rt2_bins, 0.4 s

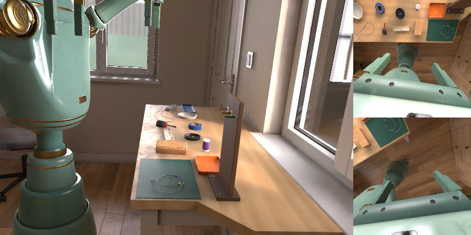R 298 -370 1284, 0 0 -100, 0 -100 0, 110. L 412 -9 1324, 0 0 -100, 0 -100 0, 110. Camera 656 -1021 1279, -13 96 -26, 99 15 6

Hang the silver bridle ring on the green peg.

0 150 147 128 128 128 144 0 127 153 128 128 128 144 0
